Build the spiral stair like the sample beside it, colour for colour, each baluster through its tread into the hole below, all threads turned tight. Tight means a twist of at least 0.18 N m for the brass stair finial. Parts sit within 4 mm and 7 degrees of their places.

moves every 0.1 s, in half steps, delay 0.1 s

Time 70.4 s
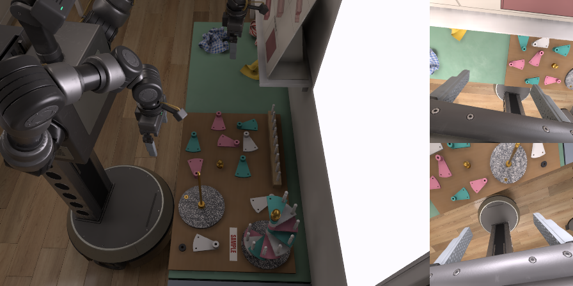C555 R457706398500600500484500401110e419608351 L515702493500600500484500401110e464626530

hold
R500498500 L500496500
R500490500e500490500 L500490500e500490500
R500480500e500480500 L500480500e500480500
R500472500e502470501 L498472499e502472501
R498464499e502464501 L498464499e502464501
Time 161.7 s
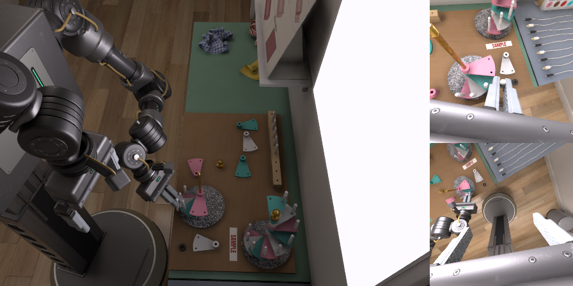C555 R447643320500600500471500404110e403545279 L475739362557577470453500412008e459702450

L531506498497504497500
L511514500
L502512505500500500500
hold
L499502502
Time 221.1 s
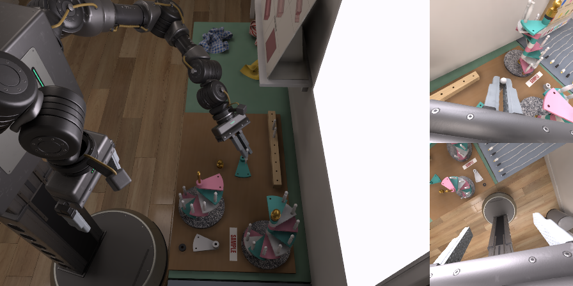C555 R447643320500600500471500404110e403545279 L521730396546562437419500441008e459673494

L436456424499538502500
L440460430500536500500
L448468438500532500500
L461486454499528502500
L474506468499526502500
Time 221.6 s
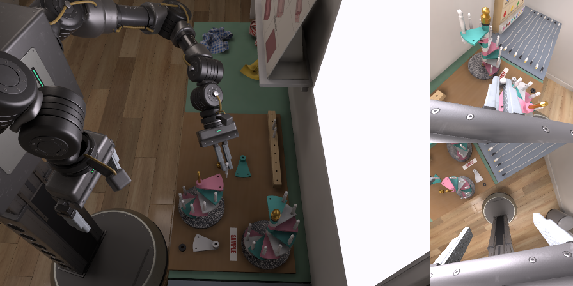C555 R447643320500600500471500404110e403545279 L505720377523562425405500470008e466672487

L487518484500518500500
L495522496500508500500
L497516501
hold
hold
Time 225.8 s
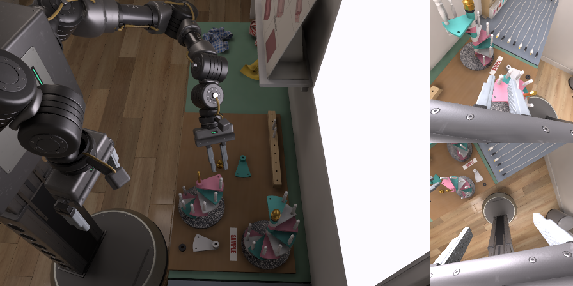C555 R447643320500600500471500404110e403545279 L503719377517576438404500474033e475667479

L529490406534474512500
L528516405532468513500
L523542412526464511500e545484341
L517568425520462510500e522492366
L515582437516460509500e502514382
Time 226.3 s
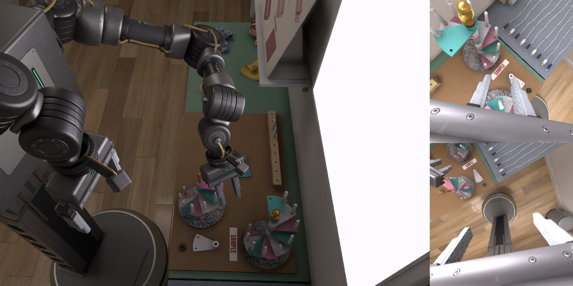C555 R447643320500600500471500404110e403545279 L510726353522591465416499446036e491663438

L508592449513456510500e486532391
L497598454514452512500
L486596464513448516500
L473594476514444519500
L464586492513444520500
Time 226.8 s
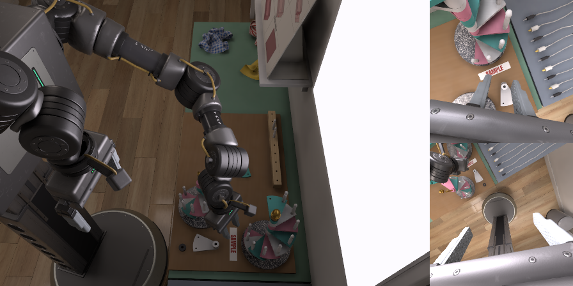C555 R447643320500600500471500404110e403545279 L509751342520597487448499414036e484672410

L454580503512446524500
L456570508509450525500
L463560506506456522500
L472548504502466516500
L488532504501480509500
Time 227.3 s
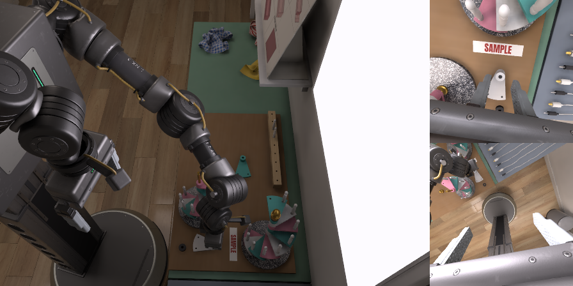C555 R447643320500600500471500404110e403545279 L499769343502600500490500401036e475678396

L495518502500492504500
hold
L500502500
hold
hold
L501510498
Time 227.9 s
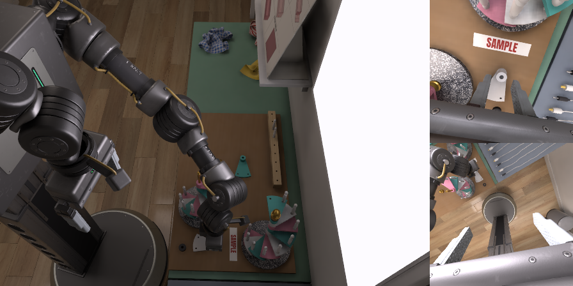C555 R447643320500600500471500404110e403545279 L498771344500600500493500400036e473679394

L503522499
L500528500
L500526500
L500520500
L500512500500500500464
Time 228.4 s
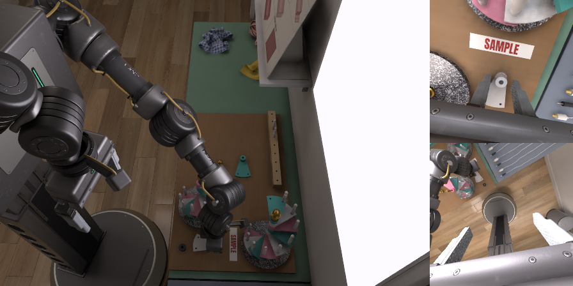C555 R447643320500600500471500404110e403545279 L499777343500600500493500400036e470680390

hold
hold
hold
L500498500
L500488500
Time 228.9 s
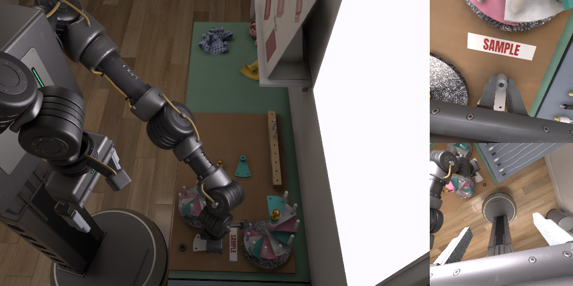C555 R447643320500600500471500404110e403545279 L499778343500600500493500400018e470680390

L500480500500502500500
L501478503500514500500
L499482502500526500500
L498480499500542500500
L501474498500554500500
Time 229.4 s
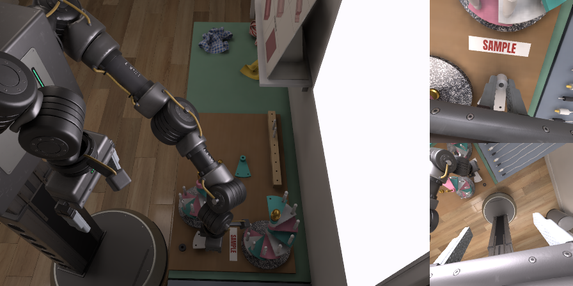C555 R447643320500600500471500404110e403545279 L498774344500600500479500402018e473679393

L499472497500560500500
L497472497499564502500
L498472495500564500500
L499472493500564500500
L496476494502564501500
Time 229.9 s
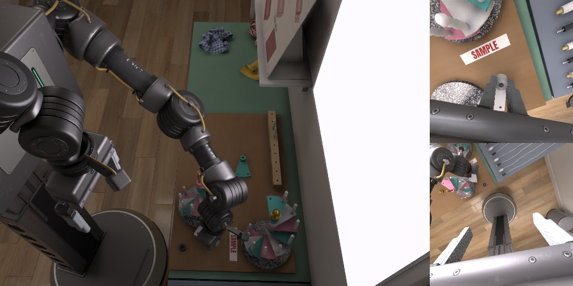C555 R447643320500600500471500404110e403545279 L498766342500600500428500430018e477674395

L495476491500564500500
L494478489500562500500
L494478487500562500500
L492480484500564500500
L492480482500564500500
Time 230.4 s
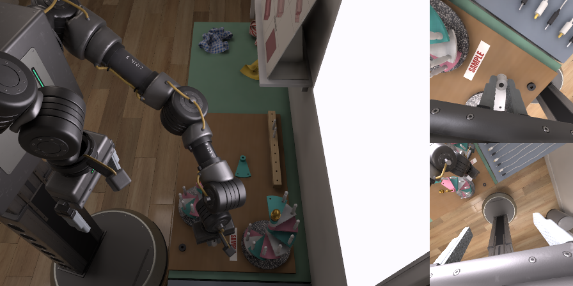C555 R447643320500600500471500404110e403545279 L497760340500600500401500483018e479668392

L489480480500564500500e505472483
L487474480498562499500
L483462484497562501500
L481448494497560503500
L476428505491552505500e540442535
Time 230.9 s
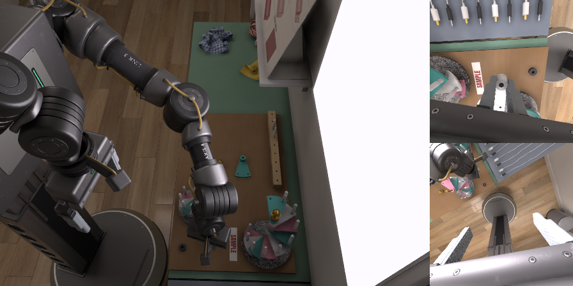C555 R447643320500600500471500404110e403545279 L493752335499600499409500542018e482660391

L471412518491542507500e550416548
L470402536491526507500e550408557
L470400546492514510500e544410572
L475406561494506509500e536418575
L484414576498504504500e529420579
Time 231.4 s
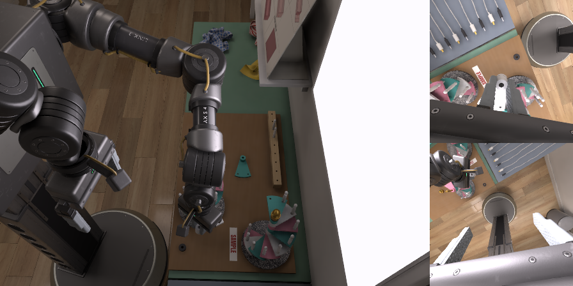C555 R447643320500600500471500404110e403545278 L486727343493599491425501566018e495637408

L495430593502500501500e523420583
L502446602505498498500e513422581
L507458604509496495500e507430574
L508472598511494494500e502454564
L509492575509494493500e500480543
